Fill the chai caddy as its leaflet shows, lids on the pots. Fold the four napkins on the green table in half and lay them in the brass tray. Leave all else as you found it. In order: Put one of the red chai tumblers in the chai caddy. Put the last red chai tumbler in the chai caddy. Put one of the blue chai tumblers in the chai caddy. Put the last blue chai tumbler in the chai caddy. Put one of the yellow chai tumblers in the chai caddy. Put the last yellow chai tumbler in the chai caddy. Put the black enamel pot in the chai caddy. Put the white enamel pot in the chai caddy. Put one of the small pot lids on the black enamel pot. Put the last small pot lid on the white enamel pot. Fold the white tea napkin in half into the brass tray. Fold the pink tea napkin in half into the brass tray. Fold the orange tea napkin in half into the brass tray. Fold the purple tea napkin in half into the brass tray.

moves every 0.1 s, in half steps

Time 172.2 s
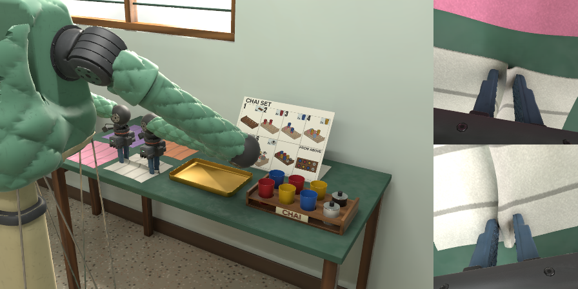C523 R433711678500600500557500582020e519645587 L395711704500600500558500581020e279616731

R499502498500500500492 L499502498500500500492
hold
R500502497500500500494 L499502498500500500494
R500502497500500500494 L499502498500500500494
L498502497500500500495
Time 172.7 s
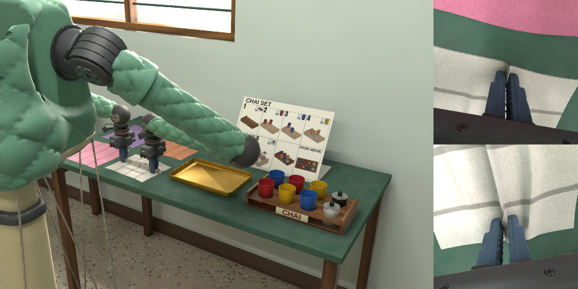C523 R433711678500600500557500582009e519645587 L396711704500600500558500581002e279616731

Le507498503
hold
hold
hold
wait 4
R500494497 L499494498
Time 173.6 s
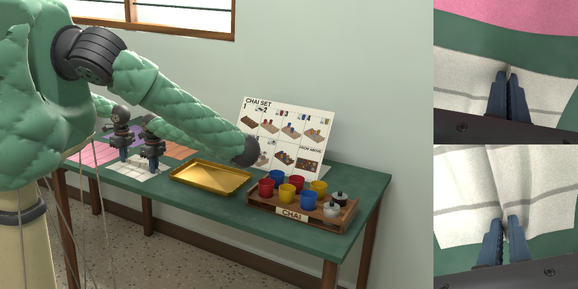C523 R433711678500600500557500582009e519645587 L395711704500600500558500581002e279615732

R500486497 L499484498
R499472498 L499470498
R499458498 L498458497
R500452497 L499452498
R500452497 L499452498
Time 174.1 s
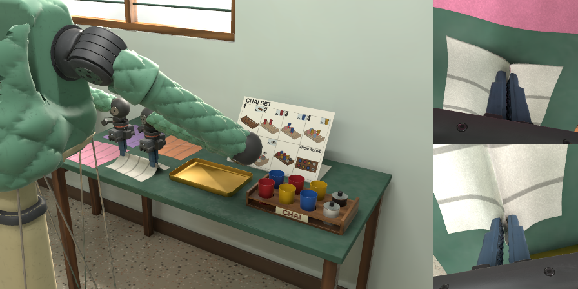C523 R433702677500600500557500582008e521643588 L395702704500600500558500581002e278612733

R499450498 L500450497
R499452498 L499450498
R499450498 L500450500e503474510
R499450498 L500452497
R499450498 L499450498
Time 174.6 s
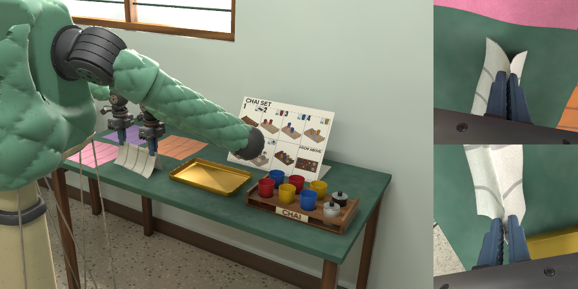C523 R433689677500600500557500582008e523639590 L395689704500600500558500581002e277605735

R500450497 L499450498
R499452498 L500452497
R499456498 L500456497
R499464498 L499464498
R500476497 L499476498
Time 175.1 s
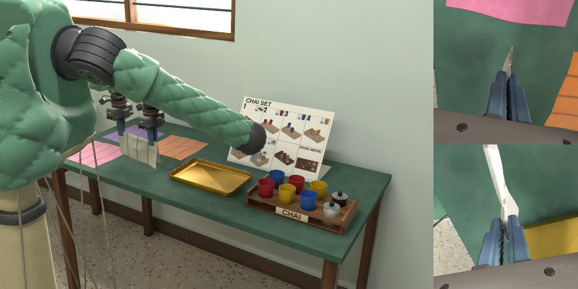C523 R433678677500600500557500582008e524636593 L395678704500600500558500581002e276601736

L500486497
R499494498
R499498498
hold
L499498498
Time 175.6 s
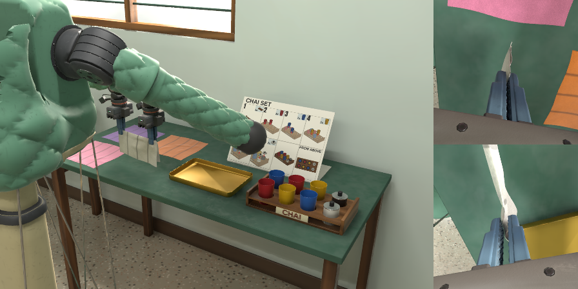C523 R433677677500600500557500582008e525635593 L395677704500600500558500581002e276600736

hold
L499498498
L497498500
hold
L499498498
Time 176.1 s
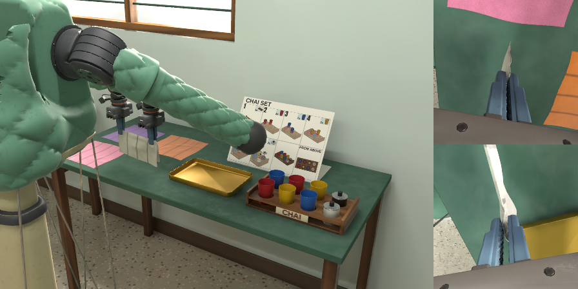C523 R433677677500600500557500582008e525635593 L395678704500600500558500581002e275600736

hold
hold
hold
hold
R513496498 L512496496500498500500
R528492497 L528494494
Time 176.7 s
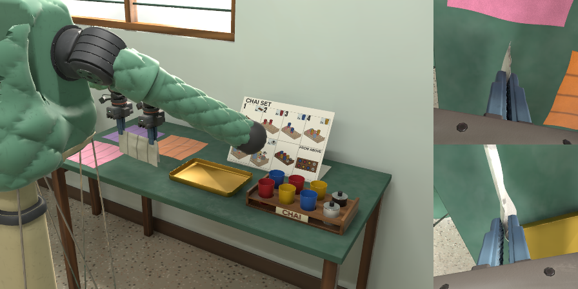C523 R434677677500600500557500582008e525635592 L396677704500600500558500582002e276600736

R548490495 L547490490500498500500
R564488493501500502500 L563488489e571504513
R576488492501498502500 L573486489500498500500e581504513
R577488491 L576486489502496499500e581504510
R579488490500498500500 L577486486e584508506
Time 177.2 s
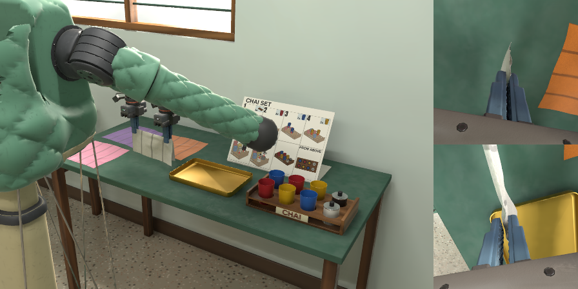C523 R451675676500600500556500583008e533627581 L413675702500600500556500583002e294601739

R576488492 L573488489
R577488491502498499500 L573490489500498500500
R575490490 L573490489
R576492489e521464460 L575490488
R576494489499498498500 L575494488502498499500
